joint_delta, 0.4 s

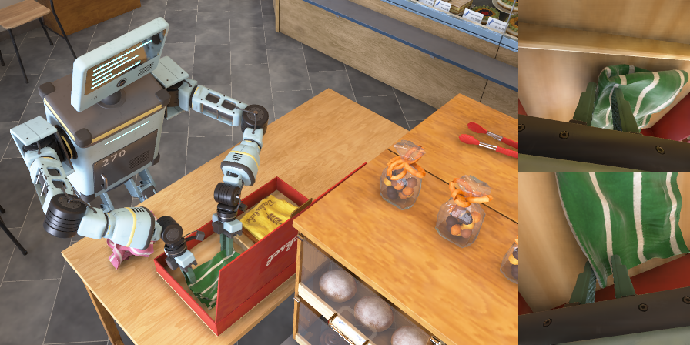R joints 122 19 -125 94 -103 51 -6, 553 -89 39, 30 4 -95, 95 -2 30, 22. L joints 102 31 -98 95 71 -54 -25, 549 71 39, 25 -31 -92, 96 -3 27, 22. Torso joints 435. Base. Camera 1424 -557 1433, -54 48 -69, 68 73 -2

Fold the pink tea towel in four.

R510505503517500507509500 L505506502518498492511500
